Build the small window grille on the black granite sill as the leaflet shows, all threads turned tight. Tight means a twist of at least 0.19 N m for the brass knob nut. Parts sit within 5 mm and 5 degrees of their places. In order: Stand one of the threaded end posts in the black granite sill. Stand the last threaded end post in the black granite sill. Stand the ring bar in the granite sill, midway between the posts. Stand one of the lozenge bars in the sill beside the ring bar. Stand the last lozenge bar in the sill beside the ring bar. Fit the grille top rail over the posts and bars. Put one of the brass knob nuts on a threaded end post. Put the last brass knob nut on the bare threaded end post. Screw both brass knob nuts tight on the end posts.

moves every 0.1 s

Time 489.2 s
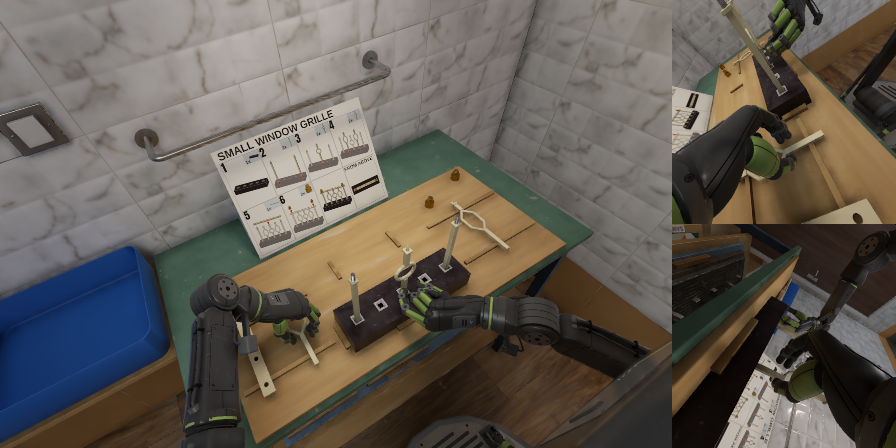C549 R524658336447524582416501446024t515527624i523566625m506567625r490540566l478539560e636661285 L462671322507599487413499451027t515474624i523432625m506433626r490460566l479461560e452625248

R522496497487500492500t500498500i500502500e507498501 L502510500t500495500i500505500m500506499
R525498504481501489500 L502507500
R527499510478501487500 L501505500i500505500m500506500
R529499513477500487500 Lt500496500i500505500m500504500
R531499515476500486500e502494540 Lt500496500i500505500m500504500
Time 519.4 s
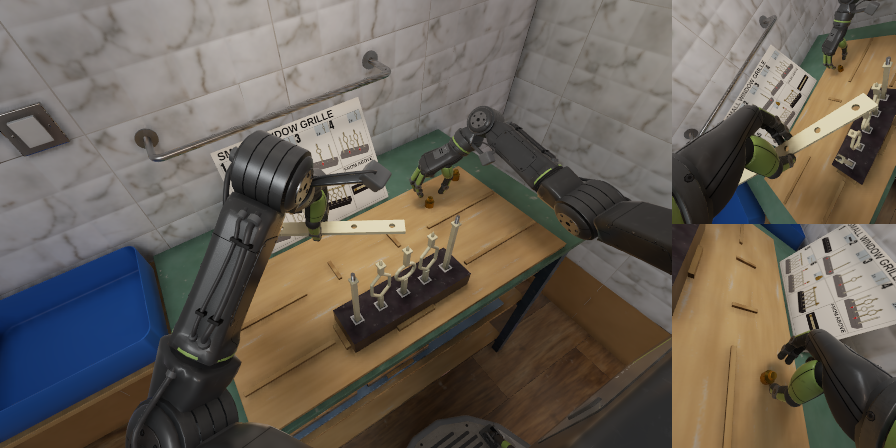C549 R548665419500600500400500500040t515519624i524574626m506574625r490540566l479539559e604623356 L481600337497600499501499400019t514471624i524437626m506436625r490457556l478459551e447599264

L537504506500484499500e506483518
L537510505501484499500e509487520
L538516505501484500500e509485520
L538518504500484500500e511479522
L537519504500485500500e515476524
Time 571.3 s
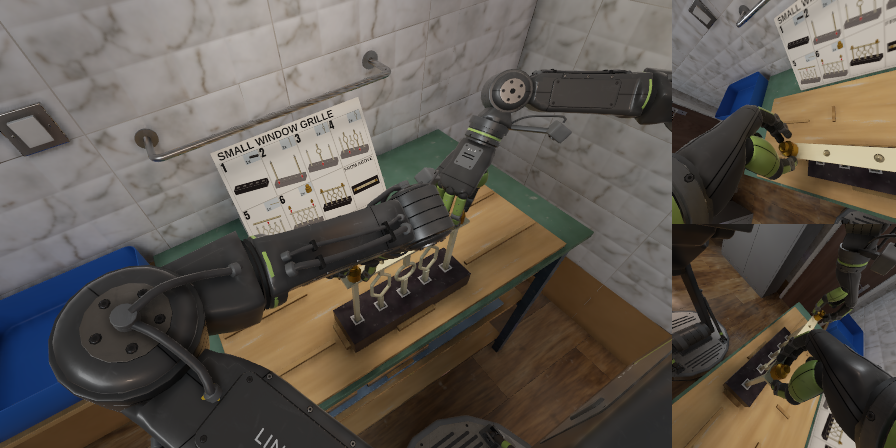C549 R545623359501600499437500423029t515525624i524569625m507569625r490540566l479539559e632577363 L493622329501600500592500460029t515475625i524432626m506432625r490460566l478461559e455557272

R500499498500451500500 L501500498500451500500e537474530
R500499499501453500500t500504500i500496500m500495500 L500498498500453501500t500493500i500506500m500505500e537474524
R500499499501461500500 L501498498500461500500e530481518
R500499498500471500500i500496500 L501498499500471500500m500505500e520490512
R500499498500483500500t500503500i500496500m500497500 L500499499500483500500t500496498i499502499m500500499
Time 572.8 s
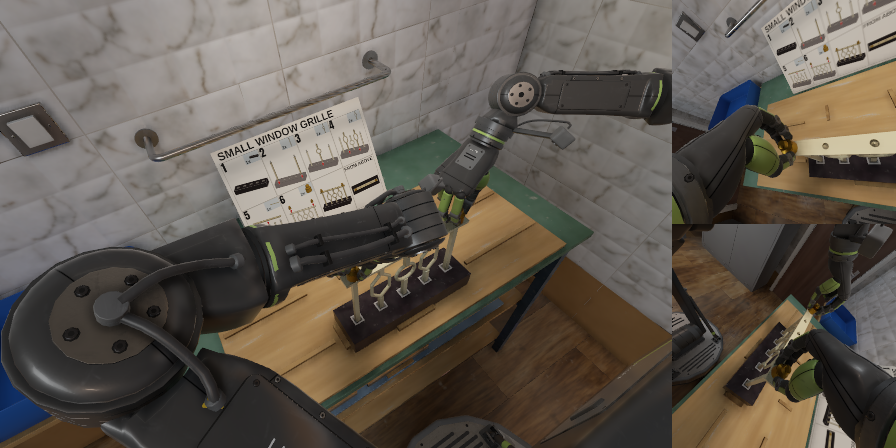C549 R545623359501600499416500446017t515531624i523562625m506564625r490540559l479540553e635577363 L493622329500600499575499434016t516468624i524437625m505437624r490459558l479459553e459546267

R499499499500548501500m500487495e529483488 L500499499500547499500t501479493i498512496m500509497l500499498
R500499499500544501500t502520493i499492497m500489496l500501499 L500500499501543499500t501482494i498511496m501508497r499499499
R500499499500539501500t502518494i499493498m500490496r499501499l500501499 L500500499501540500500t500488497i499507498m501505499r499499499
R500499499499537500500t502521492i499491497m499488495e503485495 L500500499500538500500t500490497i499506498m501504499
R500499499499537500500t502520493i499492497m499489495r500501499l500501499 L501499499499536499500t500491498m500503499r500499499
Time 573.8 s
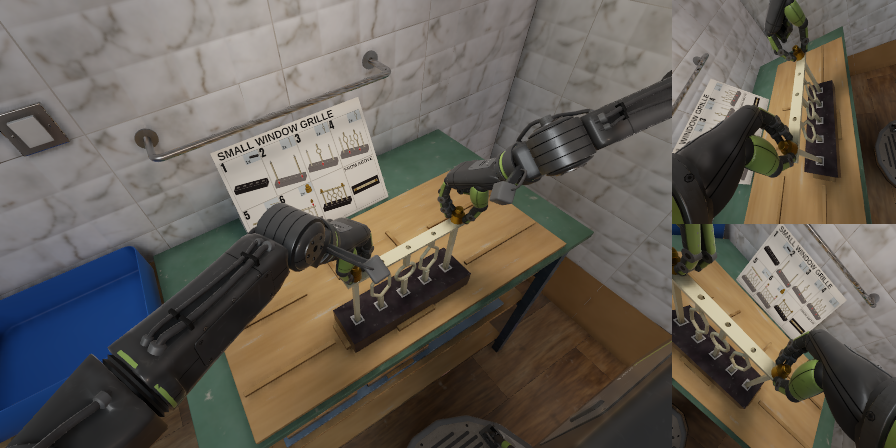C549 R545623359499600500430500572017t514531624i524562625m506564625r490543556l478542551e636561359 L493622329500600499450499413018t515470624i524437625m506437625r490457556l478458551e443565244

R500499499500541500500m499487494 L501499499500542499500t500491497m501503499
R501500499500546500500t503522492i498491497m499488495e451484503 L501499499500547499500t500489497i499505498
R501500499499550500500t503521493 L502498499501550500500
R501500499499553500500i499492497 L502498499501553500500t501487496i498507497m500505498
R501500499500554499500t502520493e448492495 L502498499501554499500i498507498
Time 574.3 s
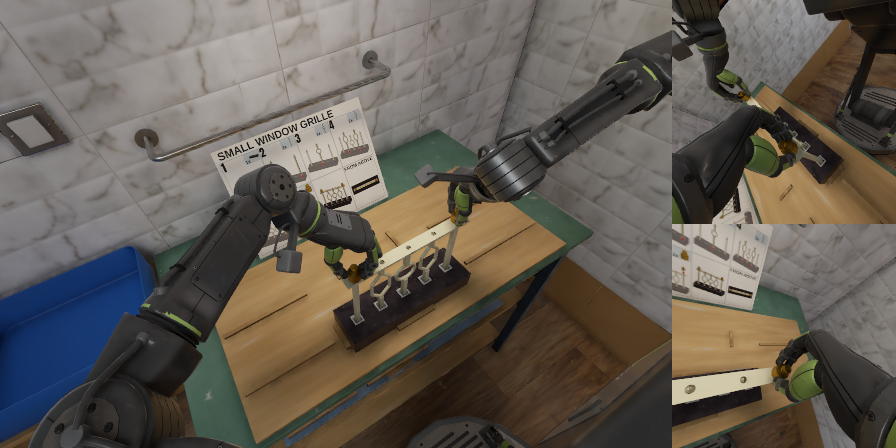C549 R545623359499600501520500598017t514531624i524562625m506563625r490543556l478542551e611554360 L492623329500600500400500493018t515469624i524437625m506436625r490457556l478458551e444577259

R502500498499553499500m500489495e452479485 L502498499500553500500t501484495i498509497m499507497
R502500498499546500500e462478483 L502497499500546500500t501480493i498511496m499509496
R501499498500535500500t502518494i499493498m500490496e473484485 L502497499500536500500
R501499499500522500500t501508498i499497499m500495498 L502497499500522501500t500491498i499505499m500504499
R501499499500511500500t500499500i500501500m499500500e492498496 L502497499501511501500t500501500i500499500m501499500
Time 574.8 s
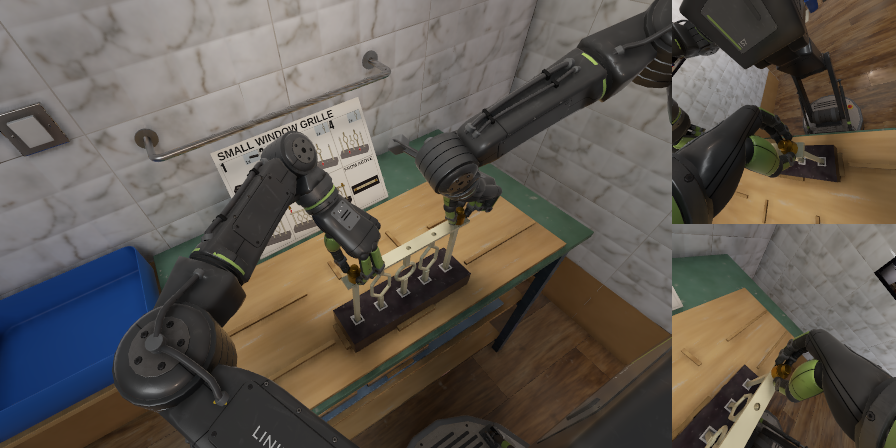C549 R545623359500600501575499566017t514531624i524562625m506564625r490543556l478542551e594546353 L493623329500600500416501554017t515469624i524437625m505437625r490457556l478458551e452578276

Rt500497500i500503500m499502500 Lt500503500i500497500m501497500
Rt500496500i500504500m500504500 L501498499500501501500t500504500i500496500m501495500
Rm500503500
Lm500498500
Rt501499500i500502500m500501500r500499502l500499501 Lt500502500r500501504l500500502
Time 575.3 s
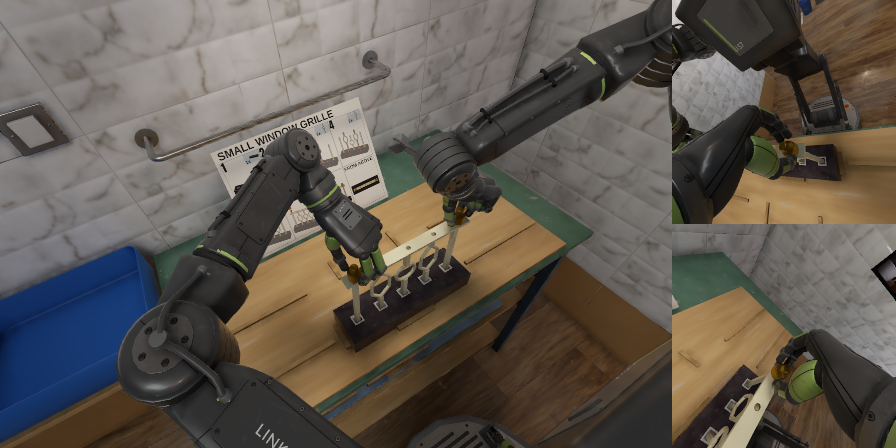C549 R545623359500600501577499564026t514526624i524566625m506568625r490543556l478542551e593545352 L493622329500600500418500557026t516473624i524432625m506432625r490457556l478458551e453578276

Rt501499500r500498506l500498505 Ll500500503
Rr500498504l500498504 Lr500501503l500501503
Ri500501500r500498507l501499506 Li500499500m500499500r500501506l501502505
R502499499500498500500i500501501r500499505 L501499499500497500500r500501505
R502499499500490500500t500499501l501500504 L501499499500489500500t500501500r500501505l500500503
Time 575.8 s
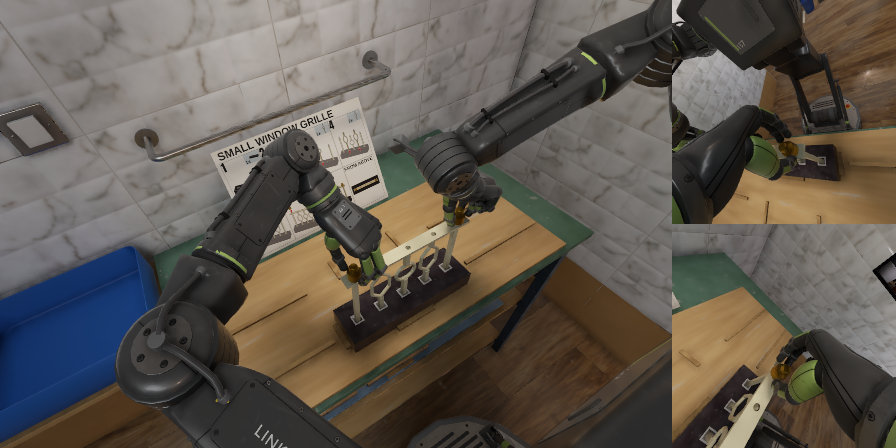C549 R545623359500600501575499567028t515526624i524569625m506568625r490540564l479539558e594545352 L493623329500600500416500554028t515474624i524431625m506431625r490459564l479460557e453578276

R501499499500479500500r500500502 L501499499500479500500r500500502l500500502
R501499499500466500500 L501499499500466500500r500500502e485498474
R501499499500456501500 L501499499500456501500r500500501
R501498499500452501500e538498505 L501499499500452501500
R501499499500451500500 L502499499500451500500l501501501
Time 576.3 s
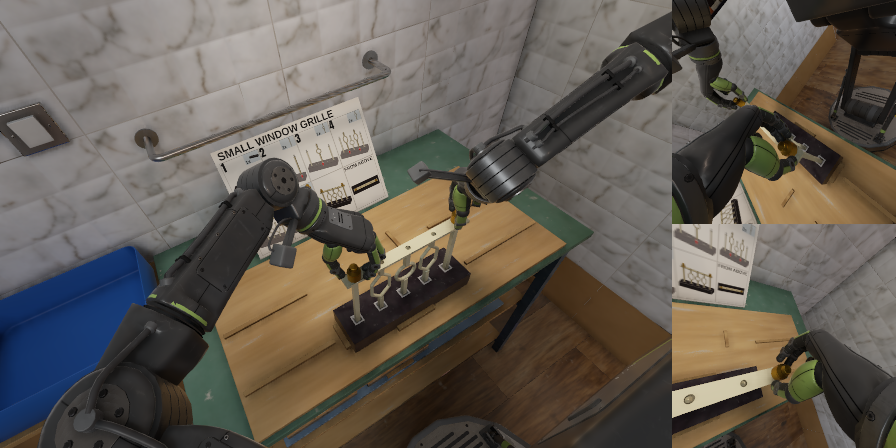C549 R545623359500600500511500599029t514525625i524569626m506568625r490540566l479539559e607544354 L492623329499600499401499484029t515475624i524431625m506431625r490460566l478460559e445577261

R502499500500451500500 L501499499500451500500
R502499500500453500500e550512503 L501500500500452500500e492488467
R502499500500456501500 L501499500501455500500e497480473
R501499500500458501500 L501499500501458500500
R501499500500460500500 L501499500500460500500
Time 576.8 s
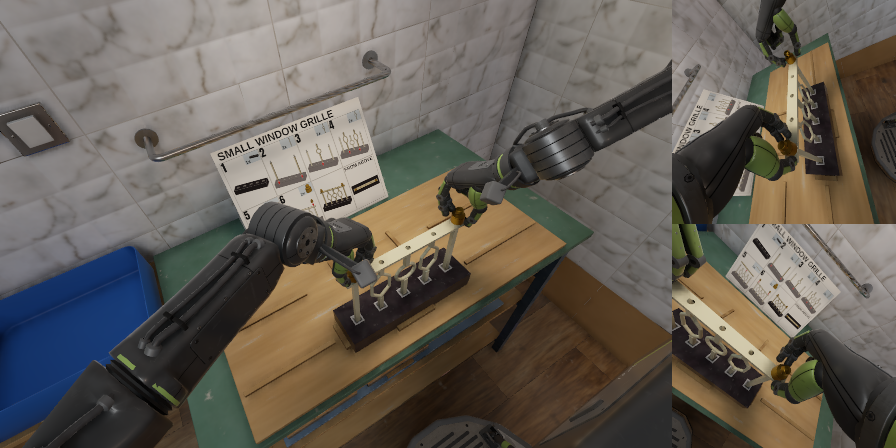C549 R545623358500600500432500573029t514525625i524569626m506568625r490540566l479539559e632550356 L493623329500600500447500415029t515475624i524431625m506431625r490460566l479461560e442570245

R501500500500462500500e528513497 L501499500500461500500
R501500500500463501500 L500499500500462500500e505481503
R500498500501465501500 L500499499500463500500
R500498500501466500500e511521504 L500499499500465501500
R500499500500466500500e507534509 L500499500500465501500e509486521
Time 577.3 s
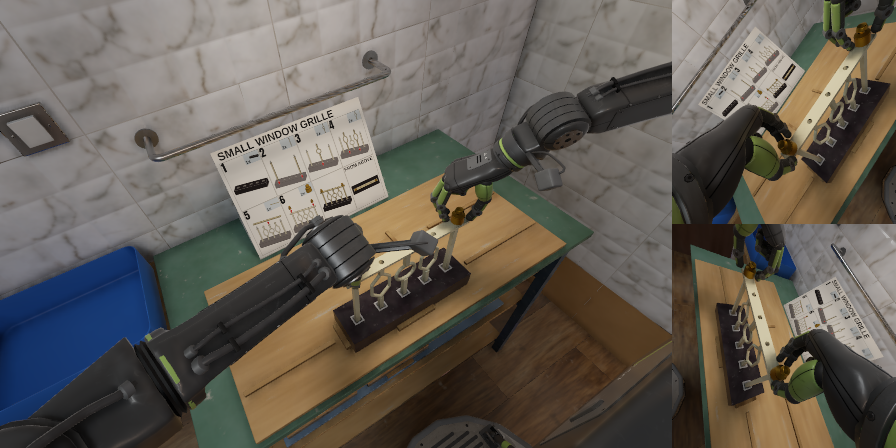C549 R545623359500600500402500522029t514525625i524569626m506568625r490540566l479539559e643558355 L493623329500600500506500400029t515475624i524431625m506431625r490460566l479461560e444561247

R501500500500464500500e502541512 L500499500500464500500
R501499499500462500500e493541513 L500499500500463500500
R501499499500458500500e486535512 L500499499500459501500
R501500499501454500500 L500498499500454501500
R500499498501452501500 L501498499500451500500e528489543
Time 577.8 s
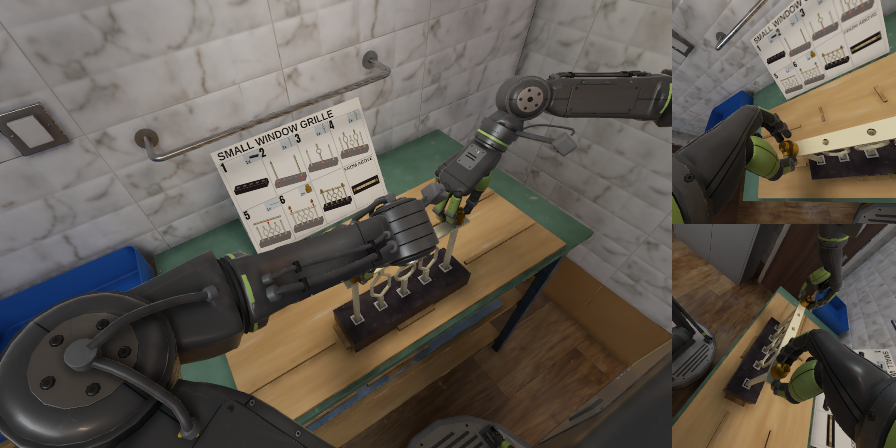C549 R545623359501600499419500442029t514525625i524569626m506568625r490540566l479539559e638577362 L493622329500600500578500438029t515475624i524431625m506431625r490460566l479461560e453554264

R499498498500451501500 L501499498500451500500
R499499498500450500500 L501500498500451500500e529493536
R500500498501451500500t501504500i500497500m501498500 L500499498500451500500t500499500i500502500m500502500e532486529
R500499498501457500500t501506500i500494500m501496500 L500498499500457500500t500496500i500505500m500504500e530485522
R500499498501466499500t500506500m500496500 L501498498500467500500e525487515
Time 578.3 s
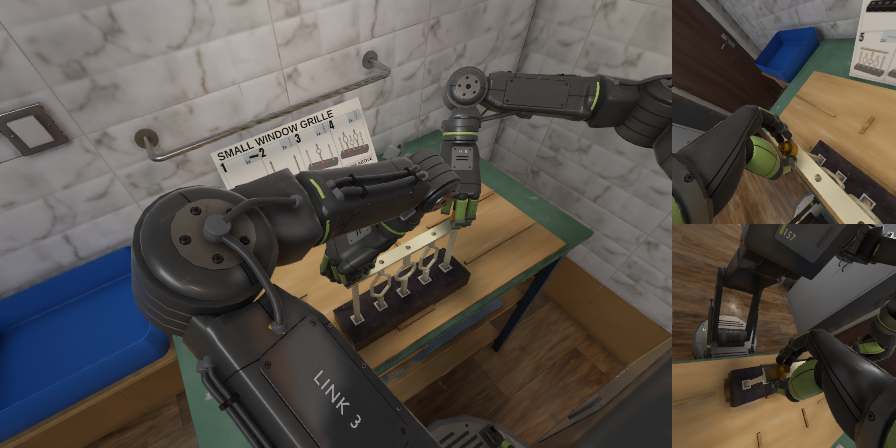C549 R545623359500600499485499401024t515528625i524566626m507567625r490540566l479539559e616580366 L493623329501600500599499513026t515474624i524433625m506433625r490460566l479461560e469547281

R500499499501478499500t500502499i500498499m500498500 L501498498500479500500t500496500i500505500m500504500
R500499499501490500500t500509497i499496498m500497498r500500499l500500499 L500499498500490500500t500497500m500503500
Rt501517494i498493497m500494497r500500497l500500497 Lt500494499i499503499m500503499l500500499e503499502
R500499498500502500500t502523492i498489497m499491496 L500499499500502500500t502483495i498508497m500507497r500500497l500500498
R501498498500510500500t502522492m499490496r500500497 L500499500500510500500t503474490i498512495m499511495l501500497
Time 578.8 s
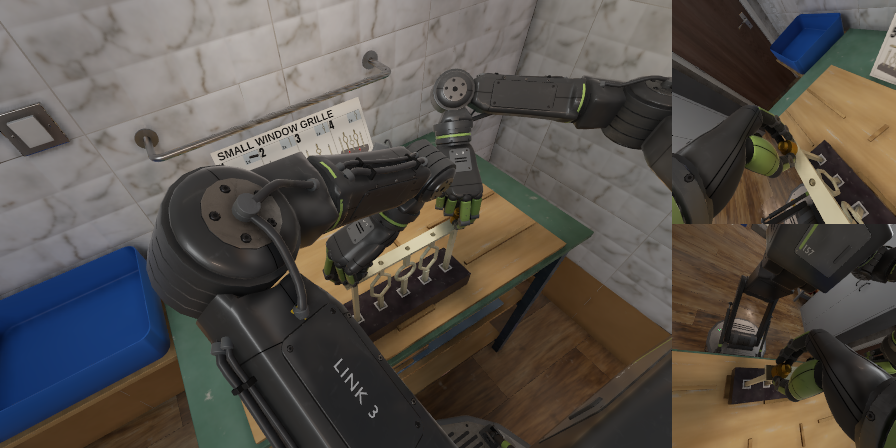C549 R545623359500600499505499400017t516532624i523563625m506565624r490540563l479539557e611580366 L493622329500600500595500531019t515470624i524437625m506436625r490460565l479461559e473545283

R501498499500520500500t502522492i499489497m499489496r500500497l501501498 L500499499500519500500i498513495m499512495r500500497
R500498499500533500500t502523491i498488496l501501498 L500499498500532500500t502475491i498514496m499513495r500500497l501499497
R500498499500545500500m500488495r500500497l501501498e539497497 L500499498500545499500r500500497
R500499498500551500500t503525490i498488496m500487495r500500497l500500498 L500499499500552499500r500500497l500500498
R500499498500553500500l500500498 L500500499500553499500t501477491m501511495r500500497l500500498
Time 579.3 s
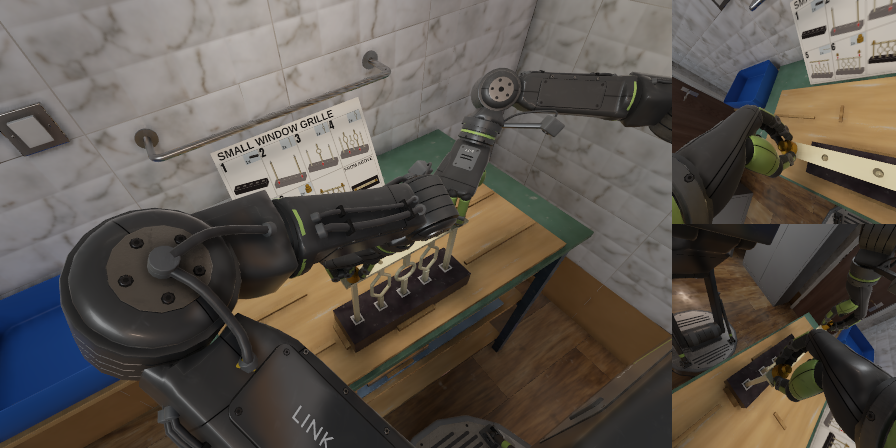C549 R545624359501600499434500425016t514532624i524562625m506565624r490540559l479540554e628579364 L493622329501600499590499456016t516468624i524438625m505437625r490460560l479461555e464544273

R500498499500552500500t504524491m499488495r500501498l500500498e540491489 L500500499500551499500t500481493i498511496m501509496l500500498
R500499499500549500500t504523491i498489496l500501498e533484488 L500500499500548500500t500484495i498509497m501508497r500499497l500499498
R499499499500545501500t503521493i498490497m500489496r500501499 L500500499500545500500t500486496i499508498m500507498l500499498
R500499499500541501500t503520493i498491497m500490496r499501499e516483491 L500500499500542499500t500487496i499507498e478517464
R500499499499539500500l500501499 L500500499500539499500m500506498r499499499l500499499
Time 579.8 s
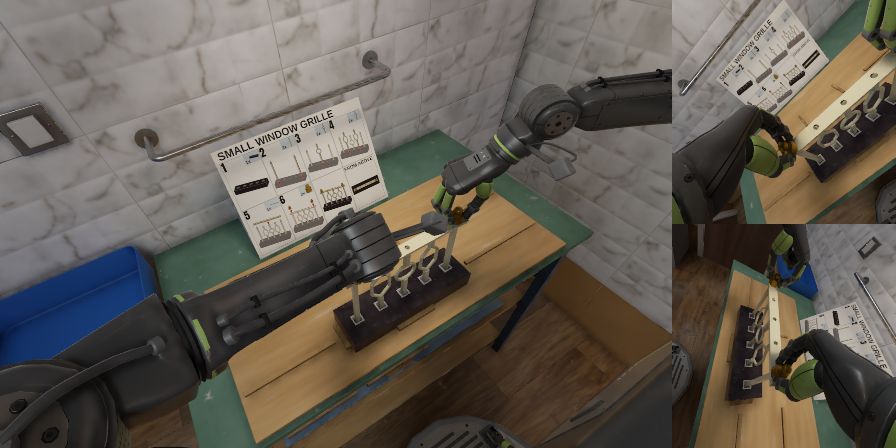C549 R545623359500600500400500501017t514532624i524562625m506565625r490541557l478541551e644572359 L493622329500600499526499403017t516469624i524438625m506437625r490459557l479460552e449552253

R500499500499538500500t503519493r500501499 L500500499500537499500t500488496i499506498
R500499500500537500500t503518494i499492497m500491496r500501499e494485499 L501500499500537499500m500505498r499499499l500499499e491512482
R501499500500536500500i499491497r500502499 L501500499500536500500m500506498r500498499
R500499500500536500500t503520493m500490496 L501500499501536500500t500484495i498508497m500507497
R500499499500536500500e476487505 L501500499501536499500t500482494i498509497m500508497e491527500
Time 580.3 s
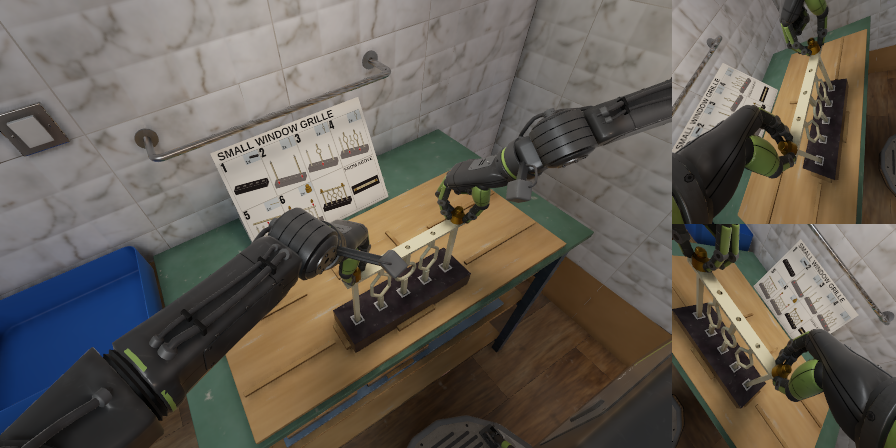C549 R545623359500600500419500558017t515532624i524562625m506564624r490543556l478542551e640565359 L493622329500600499465499406017t516470624i524438625m506437625r490457556l478458551e444559244

R500499499500535500500t503522492i498490497m499489496 L501499500500535500500t500481494e491535506
R500499499500538500500 L501499499500538500500t501479493i498509497m500509497e494536513
R501499499500544500500 L501499499500544500500i498510497
R501500500500548500500e449487503 L502499499501549500500m500509496
R501500500500551500500 L502499499501552499500t501480493i498510497
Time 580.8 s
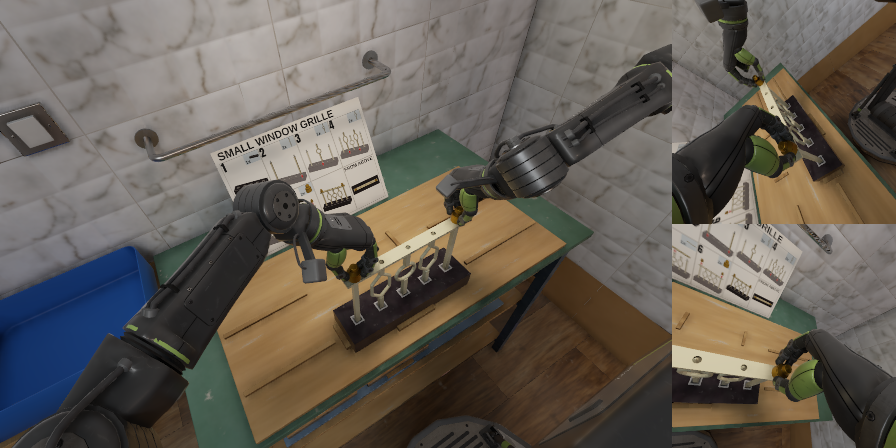C549 R545623359499600501492499600017t515532624i524562625m506564625r490543556l478542551e620558361 L492623329499600500406499465017t515469624i524438625m506437625r490457556l478458551e442574252

R501500499499553500500e446488494 L502498499500554499500t501481494i498509497
R501500498499554500500t503520493m500490496e451479487 L502498500500554500500t500483494m500508497
R502500498500550500500e457473481 L502498500501550500500
R502499499500540500500e468481484 L502498499501540500500t500484495i499508497m500507497
R501499499500528500500t502512497i499494499m500494498e480489489 L502498499500528501500t500490497i499505498m500504498
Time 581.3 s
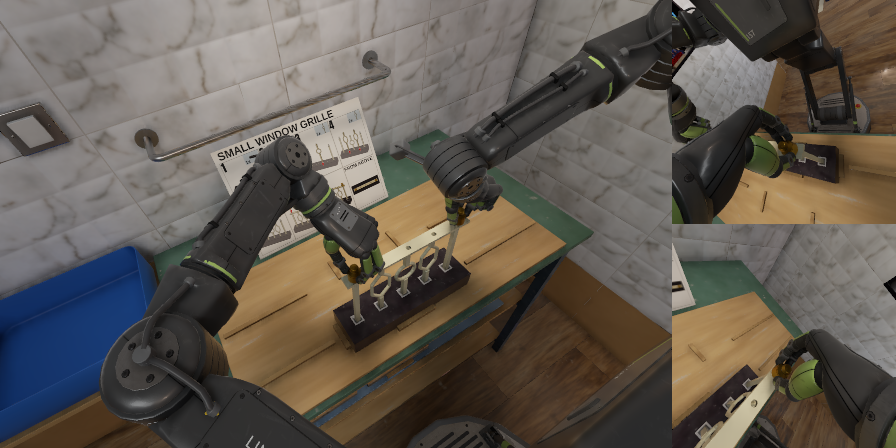C549 R545623359500600501571499570017t515532624i524562625m506564625r490543556l478542551e596547354 L493623329501600500413501549017t515469624i524438625m506437625r490457556l478458551e451578273

R502499499500515500500t500502500i500499500m500499500 L502498500500515501500t500498500i500501500m500501500
R502499499499506500500t500498500i500502500m500502500 L501498500500506501500t500502500i500498500m500499500
Rt500497500i500504500m500504500 L501498499t500504500i500497500m500497500
R501500499i500504500 Lt499504500i499496500m500496500
Rt500498500
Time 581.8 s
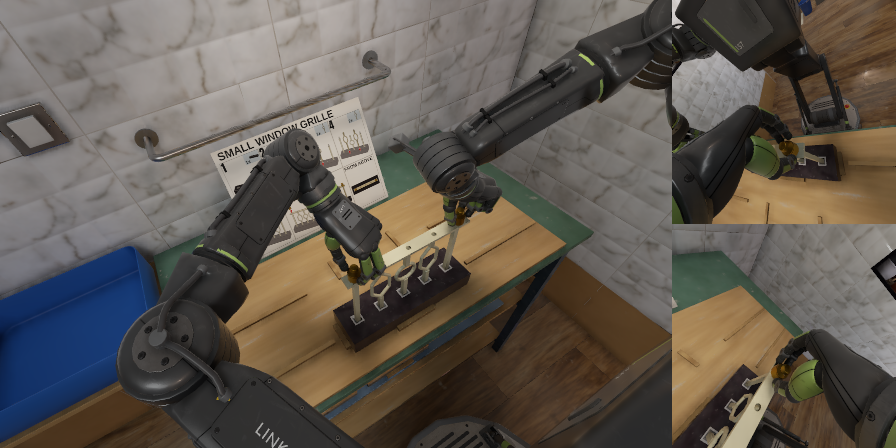C549 R545623359500600500577500563024t514528624i524566625m506568625r490543556l478542551e593546353 L493623329500600500418500557025t516473624i524434625m506433625r490457556l478458551e453578277

Rm500499500 Li500497500m500498500r500502502l500501502
Rt500498500m500499500 Lr500501504l500501503
Ri500501500r500499502l500499501 Lt500501500r500502507l501502506
R501499500500496500500t501498500i500502500m500501500r500498506l501498505 L501499499500497500500l500500504
R501499500500488500500r500498504l500498504 L501499499500489500500r500500504l500500502
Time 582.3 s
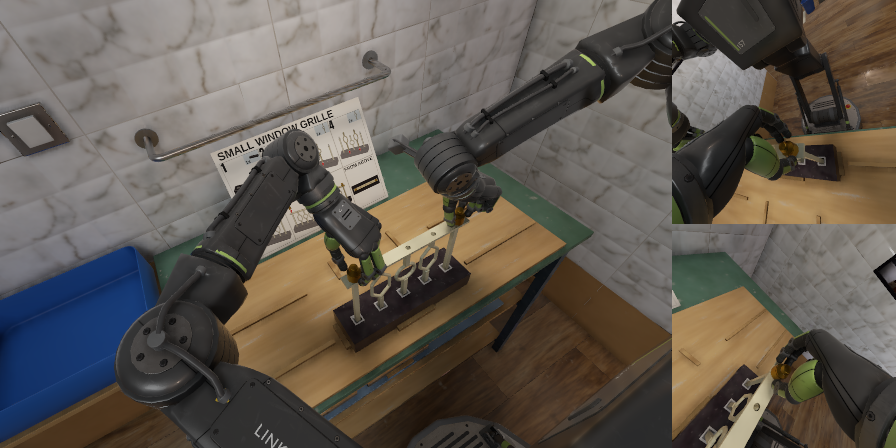C549 R545624359500600500576500565027t514526624i524568625m506568625r490542558l478541552e594546353 L493623329500600500417500556028t515475624i524431625m506432625r490459562l478460556e453578276

R501499499501478501500r500498506l501498506 L501499499500477500500r500500502l500500502
R501499499501465501500r500499505 L501499499500464501500r500500502e485498474
R501498499500455500500l501499504e531495503 L501499499500455501500
R502498499500452500500 L502499498500452500500r500500502l500500502
R502499499500451500500r500500501 L502499499501451500500r500501501
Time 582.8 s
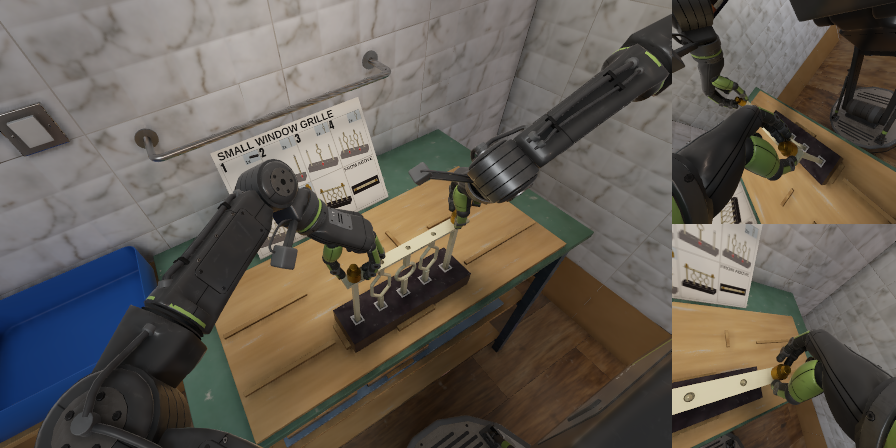C549 R545623359500600500509500600029t515525624i524569625m506568625r490540565l479539559e607545355 L493623329499600499402499482028t515475624i524431625m506432625r490459565l478460558e445577261

R502500500500451500500r500500501e548508505 L501500500500451500500r500501501e489490463
R501499500500453500500 L501499500500453500500l501501501
R501499500500457501500 L501499500500456500500e497481474
R502500500500460501500 L501499500500459500500
R502499500500462500500e535514497 L501499500500461501500
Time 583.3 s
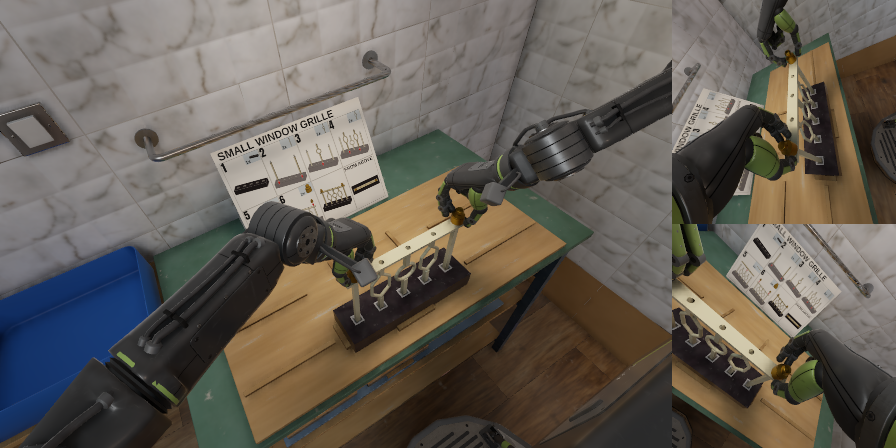C549 R545624358500600499432500573029t515525624i524569625m506568625r490540566l479539559e632552356 L493623329500600499447499415028t515475624i524431625m506432625r490460566l479461560e442569245

R501498500500463500500 L501499499500462501500
R500498500500463500500 L500499499500462500500
R500499500501464501500 L500499500500463500500e506482509
R500499500501466501500 L500499500500465500500
R501499499500466500500e506526507 L500499500501465501500
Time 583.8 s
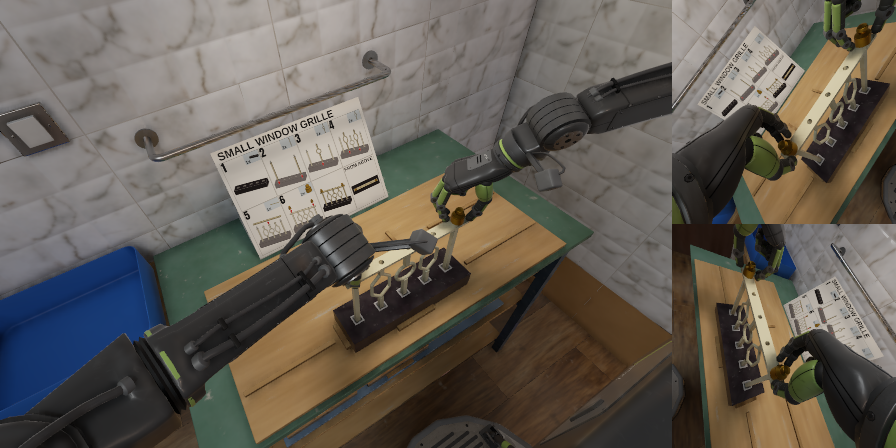C549 R545623359500600500401500516029t515525624i524569625m506568625r490540566l479539559e643558355 L493623329500600499512499401028t515475624i524431625m506432625r490460566l479461560e445560247

R501499499500464500500e502538511 L500499499501464501500
R501500499500462500500e493542513 L500499499500462500500
R501500499501458500500 L500499500500459500500
R500499499501454500500 L500499500500454500500e526485542
R500498499500451501500 L501499499500451500500
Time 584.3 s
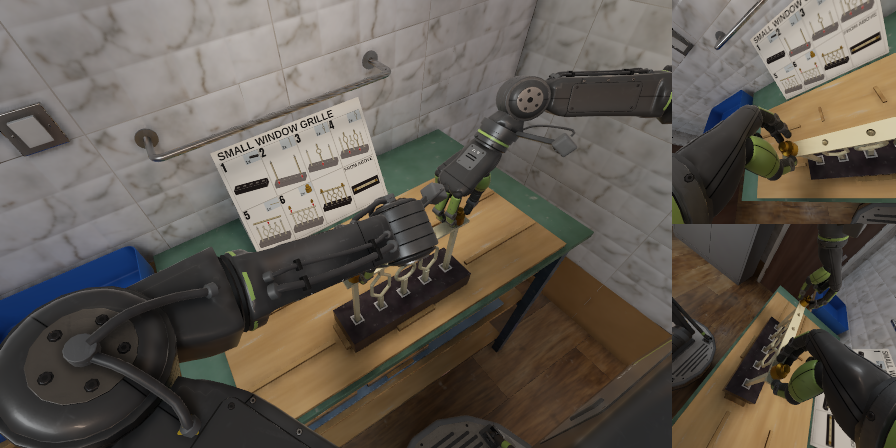C549 R545623359500600499419500442029t515525624i524569625m506568625r490540566l479539559e638575362 L493623329501600500579499438028t515475624i524431625m506432625r490460566l479461560e454553265

R500499498500450500500 L501499498500451501500
R499499498501451500500 L501499498499451500500e527497536
R499499498501451500500t500502500i500498500m500499500 L500499498499451500500t500498500i500502500m500502500e531489529
R500499498500457500500t500504500i500495500m500496500 L500499498500458500500t500496500i500505500m500505500e531484521
R501500498500466500500 L501499498500467500500t500496500e524487514
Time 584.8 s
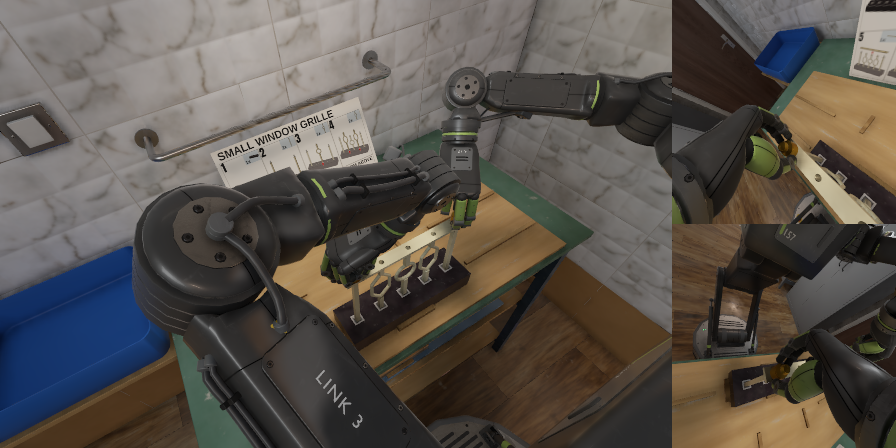C549 R545624359500600499491499400024t515528624i524566625m506566625r490540566l479539559e616579366 L493623329501600500598499518023t515473624i524434625m506435625r490460566l479461560e469547281

R500499498501478500500t500504500i500495500m500496500 L501498498500478500500t500496500i500504500m500504500
R500499499501490499500t500501500i500499500m500501500 L500498499500489500500t500498500i500501500m500501500
R500499499t500508498i499497499m500498499r500500499l500501499 L500499499500498500500t501488497i499506498m500505498r500499498l500499498
R500499499501502500500t501516495i499493497m500494497r500500497l500500497 L500499499500502500500t502478492i498511496m500510495r500500497l501500497
R500499499500510500500t501518494i498491497m500492497l501500497 L500499499500510500500t503474490i498513495m500512494
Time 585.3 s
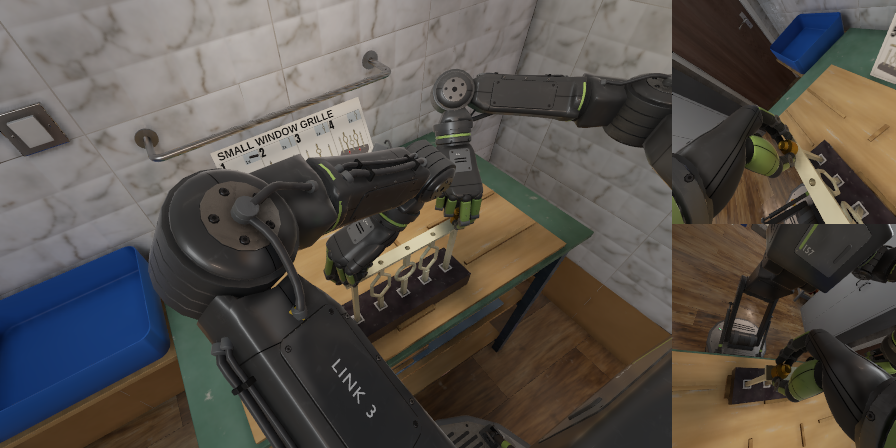C549 R545624359501600499505499400019t515530624i524563625m506565624r490540565l479539558e611579366 L493623329500600500595500532018t515469624i524436625m506437625r490460564l479461558e473546284

R500498499500520500500t501518494i499490497m500491497r500500497l501500497 L500499499501519500500r500500497l501500497
R501498498500533500500t502518494r500500497l501501497e530499499 L500499498501533500500t503475490i497515495m499513495r500500497
R501498498500545500500m499490497 L500499498500545499500l500500498
R500499498500551500500t503520493i498491497m499490496r500500497l500500498e545497494 L500499499500551499500t502476491r500500497l500500498
R500499499500553500500t504523492i498490497m499489496r500500497l500500498 L500500499500553500500t501478492i498514496m500511496l500500498
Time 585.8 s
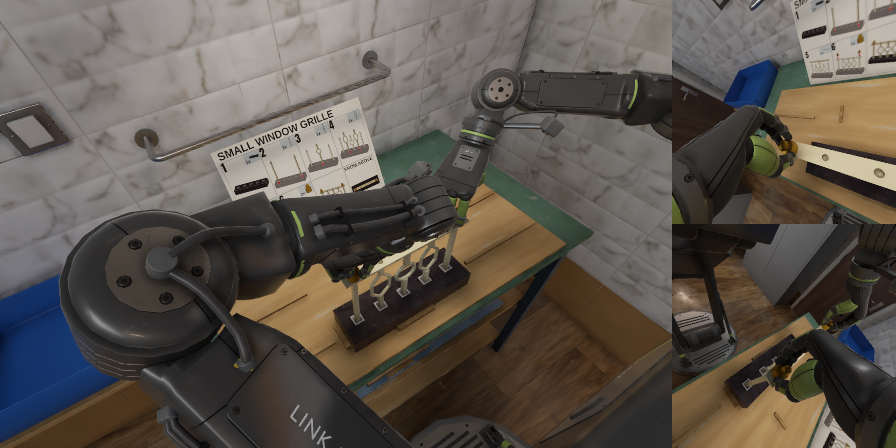C549 R545624359501600499442500419017t514531624i524562625m506564625r490540560l479540554e628578364 L493623329501600500594499466016t516468624i523436625m505438625r490460561l479461555e464545273

R500499499500551501500t504525491i498489496m500488495l500500498e539491489 L500500499500551500500t501479493i499513496m501510496r500499497l500499498
R500499499500549501500r500501498l500501498e531485488 L500500499500548499500t500482494i499511497m501508497l500499498
R500499499500545500500t504525490i498488496m499487495r500501498e522481489 L500500499500545499500t500485495i499509497m501507497r500499498
R499499499500541500500t504524491i498489496l500501499 L501500499500541500500t500487496i498508498m500506498
R500499499499538501500t504522492i498490497m499488496r499501499l500501499 L501500499500538500500t499488497i498507498m500505498r499499499l500499499
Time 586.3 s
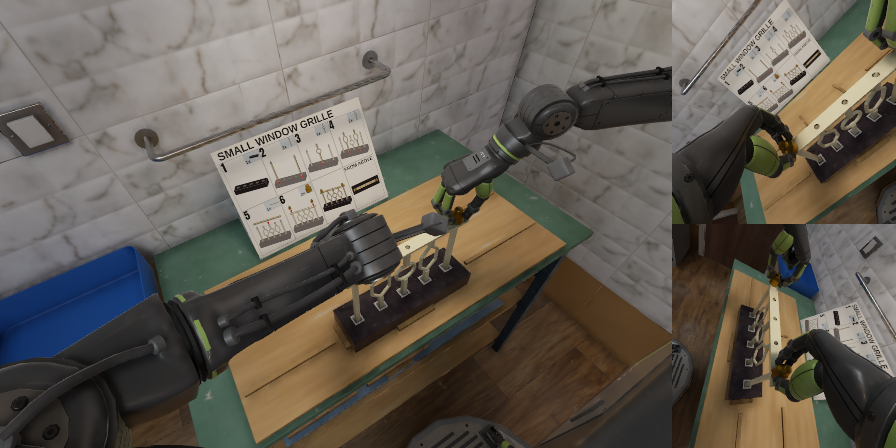C549 R545624359500600500400500500016t515531624i524561625m506563625r490541557l479541551e644570359 L493623329500600500527500404017t516470624i524437625m506438625r491459557l479460552e449552253

R500499499499537501500m500489496e501486496 L501500499500537499500
R500499499500537500500t504520493i498491497m500490496r499501499 L501500499500536499500t500487496i499508498r499499499
R500499499500537500500t503518494i498492497m500491496r500502499e487482500 L501500499500536499500r500499499
R500499500500536500500t503516495i498493498m500492497 L501500499500536500500
R500499500500535500500t503515496 L501499500500536500500e493521500
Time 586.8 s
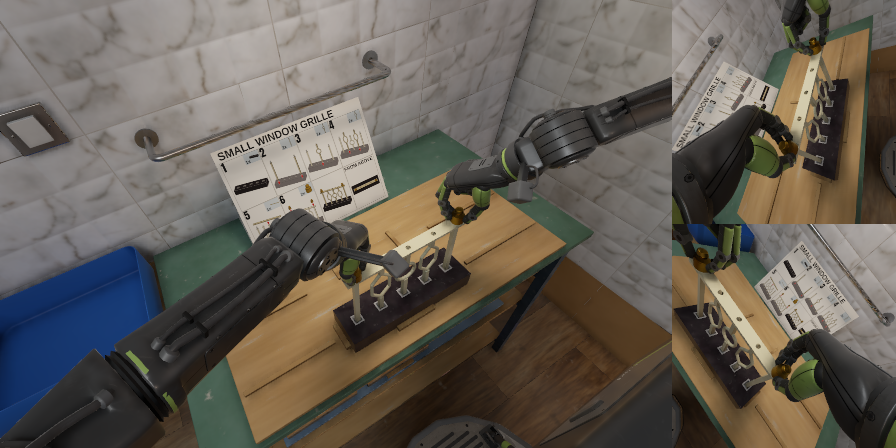C549 R545624359499600500422499563017t515531624i524562625m506564625r490543556l478541551e640562358 L493623329500600499461499408017t515470624i524437625m506438625r490458556l478459551e444560244

R500499500500535500500t503514496i499493498 L501499500500535500500e492532506
R500500500499538500500m499493497 L501499499500538500500e493537511
R501500499499543500500i499494498 L501499499500544499500
R501500499500548500500e449485502 L501499499501549499500
R501500499500551500500 L501499499501551500500
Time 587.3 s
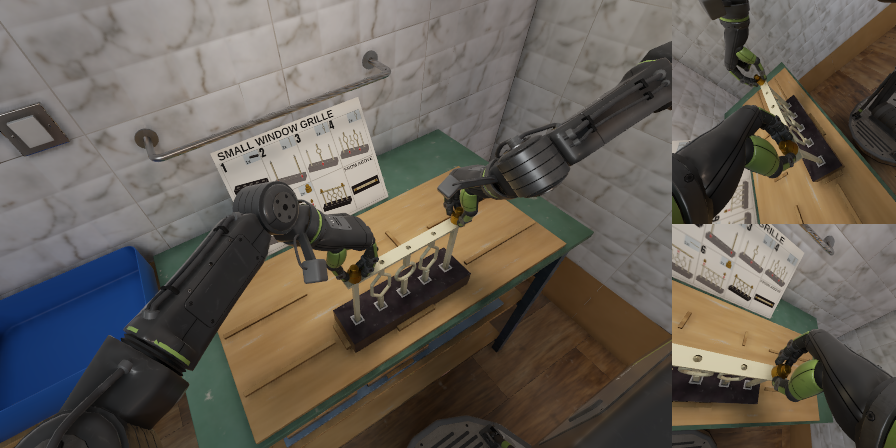C549 R545624359499600500490499600017t516531624i524562625m506563625r490543556l478541551e620555360 L492623329500600499407499464017t515470624i524437626m506438625r490458556l478459551e442575252

R501500499500553500500t502517495i498493498m500492498e447493497 L502498499501553500500
R501500499499553500500i498492497m500492497e451489491 L502498499500554500500
R502500499499550499500e457482485 L502498500500551500500
R502500498500541499500i499492498e468485486 L502498500501541500500
R501500498500530500500t502511497i499495499m500495498e479491490 L502498499501529500500t500491498i499505499m500503499
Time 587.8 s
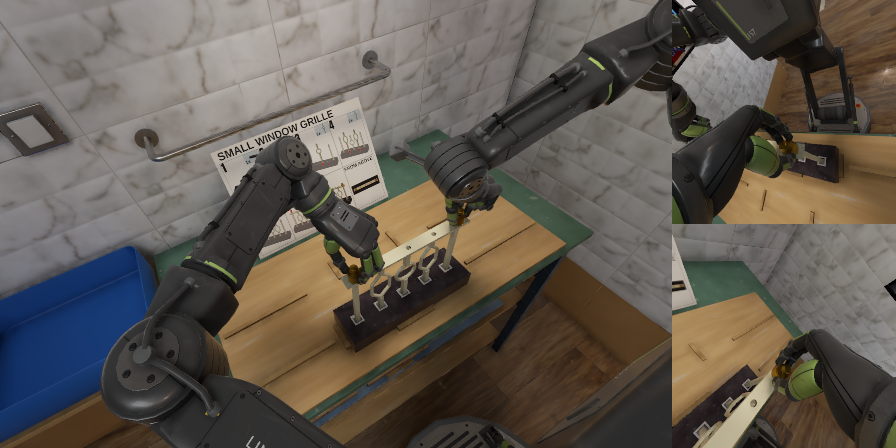C549 R545624359501600501570499571017t515531624i524562625m506564625r490543556l478541551e596548355 L493623329501600500412500548017t515470624i524437626m506438625r490458556l478459551e451578273

R501499499500516501500t500503500i500499500m500499500 L501498499500516501500t500498500i500501500m500501500
R501500499500506501500t500498500i500501500m500501500 L501498499500506501500t500502500i500499500m500499500
R502500499500502500500t500497500i500504500m500503500 L501498499500502501500t500504500i500497500m500496500
Rt500496500i500504500m500504500 Lt499504500i500496500m500495500
Rt500497500 Lm500496500
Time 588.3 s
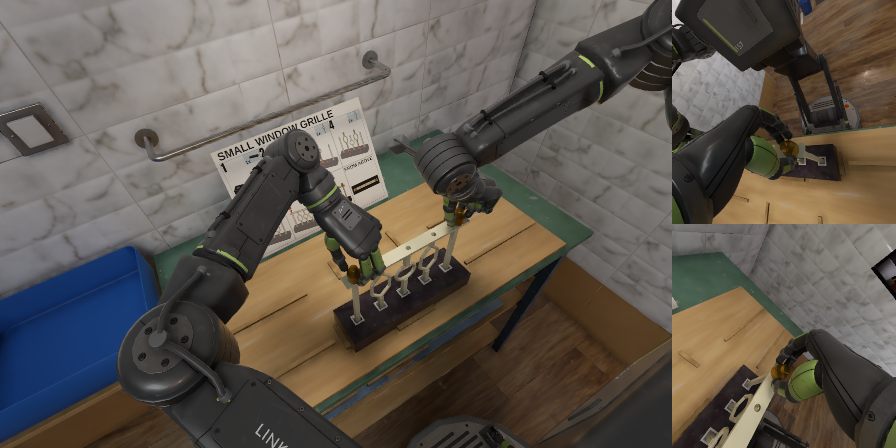C549 R545624359500600501577499564025t515527624i524566625m506567625r490543556l478541551e594547353 L493623329500600500418500557026t515474624i525433626m506434625r490458556l478459551e453578276

Ri500502500m500501500 Li500497500m500497500r500500503l500501502
R501499500500497500500i500502500r500498504l500500503 L501500500500497500500r500501504l500502505
R501499500500490500500t500499500m500501500r500499503l500499503 L501500499500489500500r500503505
R501499499500479500500r500498507l501498506 L501499499500479500500i499500500r500501505
R501499499500465500500i500501500r500500504l500499504e520495502 L501499499500466501500r500501504l501500502e485497474
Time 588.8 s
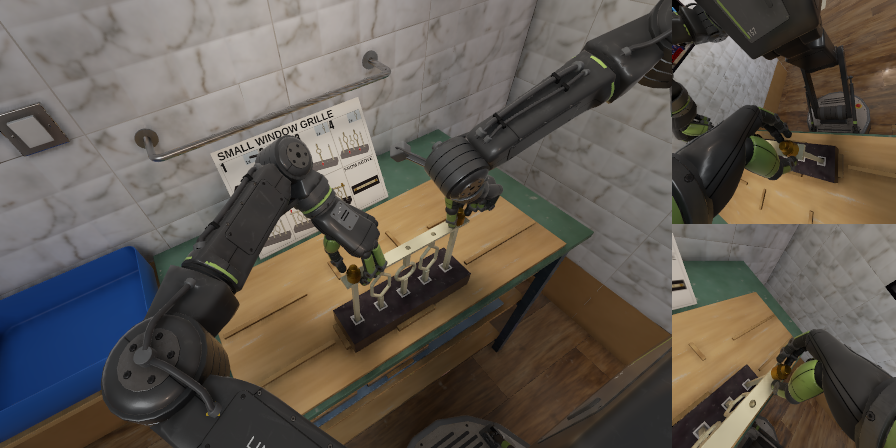C549 R545624359500600501560499580029t515525624i524568625m506569625r490541561l479540555e596547354 L493623329500600500407500537029t515475624i524431626m506431625r490460562l478461556e451579273

R501498499500455500500r500500504l500500503 L501499499500456501500r500499503
R501498499500452500500r500500502l500500502 L502499498500452500500r500500502l501500502
R501499499500452501500r500500502e543503506 L502499499500451500500r500500502l500500502e486494460
R501499500500452501500 L501499500500451500500
R502499500500453500500r500499501l501500501 L501499500500452500500l500500501
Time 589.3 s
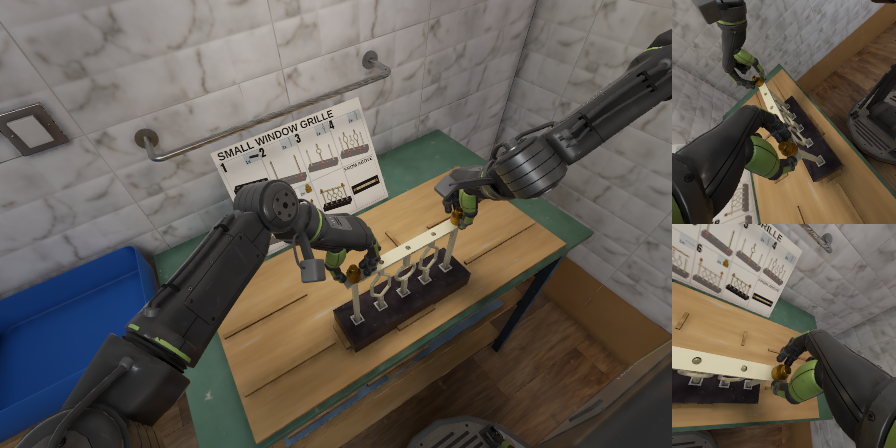C549 R545624359499600500474500597029t515525624i524569625m506569625r490541564l478540558e617547356 L492623329499600499414499449029t515475624i524431626m506431625r490460566l478461559e442575253

R502500500500456500500r500499501e547514501 L501499500500456500500e497483474
R502499500500460500500l500500501 L501499499500459501500
R501499500500461500500r500500501 L501499499500460501500
R501499500500462501500r500500501 L501500499500461500500
R501499500500463501500e523511496 L500499500501462500500e505482502
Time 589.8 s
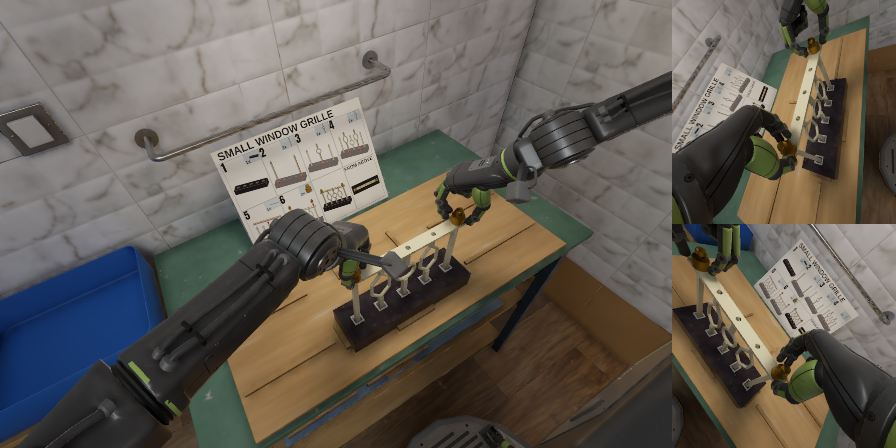C549 R545624359500600500419500558029t515525624i524569625m506569625r490541566l478540559e639555356 L493623329500600499465499406029t515475624i524431626m506431625r490460566l479461559e442566244

R501499500500465500500 L500499500501464500500e508480509
R500498500500466500500 L500499500500465500500
R500499499500465500500e507527507 L499499500500465500500
R500499499501464501500e502542512 L500498500500464501500
R501500499501463501500e496542512 L501499499500463501500
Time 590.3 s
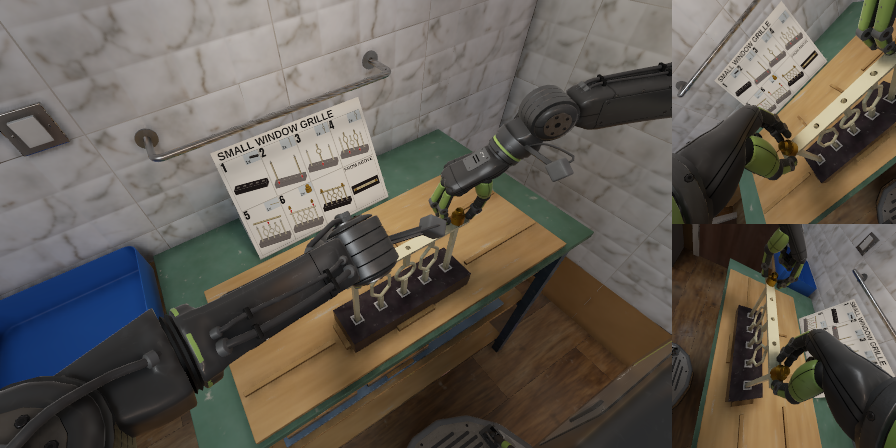C549 R545624359500600499400500496029t515525624i524569625m506569625r490540566l478540559e644567358 L493623329500600500531499405029t515475624i524431626m506431625r490460566l479461559e447558252

R501499500500459500500e486532512 L501499499500459500500
R501499499500454500500 L500499499500454500500
R500499498501451500500 L500498499500452501500e528488543
R499500498501451500500 L500500498500451500500
R499499498500451500500 L500499498500451500500e528496536
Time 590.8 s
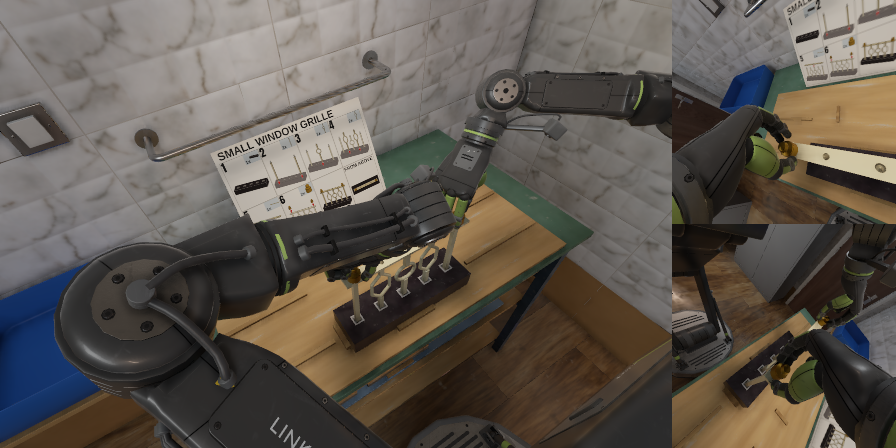C549 R545624359500600499444499417029t515525624i524569625m506569625r490540566l478540559e630578364 L493623329501600501595499469029t515475624i524431626m506431625r490460566l479461559e459552273

R500499498500451500500t500501500i500499500m500499500 L501499498499451500500t500498500i500503500m500501500e531490531
R500499498501456500500t500505500i500495500m500496500 L501499498499456500500t500494500i500507500m500505500e531485523
R500499499501465500500 L501499499500465500500e524487515
R500498498501477500500t500505500i500495500m500495500 L501498499501478501500t500495500i500505499m500505500
R500499498501489499500t500499500i500496500m500495500 L500498498500489500500t501496499i500504499m500501499
